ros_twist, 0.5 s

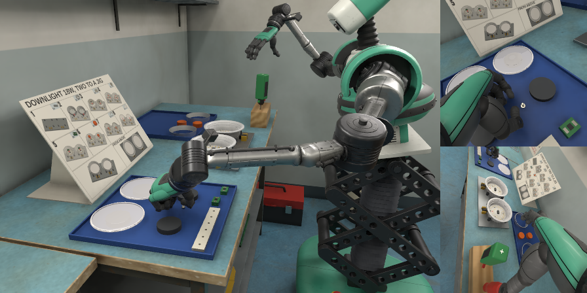R 436 -280 1066, 0 1 -100, 53 85 1, 96, tips 15 -37 106, 21 129 107, 4 131 108, -13 131 104, -31 124 84. L 545 510 804, -9 -40 -91, -98 20 1, 7, tips 17 -31 106, 18 -63 108, 7 -43 74, -10 -40 66, -21 -39 60. Base. Camera 279 1169 1229, 22 -91 -36, -97 -24 0

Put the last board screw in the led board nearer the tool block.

right_twist: {linear: {x: 0.000, y: 0.000, z: 0.000}, angular: {x: 0.00, y: 0.00, z: 0.00}}
right_gripper: {position: 0.096}
right_thumb: {thumb_x: 0.000, thumb_y: 0.000, thumb_z: 0.000}
right_index: {index_x: 0.000, index_y: 0.000, index_z: 0.000}
right_middle: {middle_x: 0.000, middle_y: 0.000, middle_z: 0.000}
right_ring: {ring_x: 0.000, ring_y: 0.000, ring_z: 0.000}
right_little: {little_x: 0.000, little_y: 0.000, little_z: 0.000}
left_twist: {linear: {x: -0.007, y: -0.028, z: -0.031}, angular: {x: 0.00, y: 0.00, z: 0.00}}
left_gripper: {position: 0.006}
left_thumb: {thumb_x: 0.000, thumb_y: -0.002, thumb_z: 0.000}
left_index: {index_x: 0.000, index_y: 0.002, index_z: 0.000}
left_middle: {middle_x: 0.000, middle_y: 0.000, middle_z: 0.000}
left_ring: {ring_x: 0.000, ring_y: 0.000, ring_z: 0.000}
left_little: {little_x: 0.000, little_y: 0.000, little_z: 0.000}
cmd_vel: {linear: {x: 0.000, y: 0.000}, angular: {z: 0.000}}
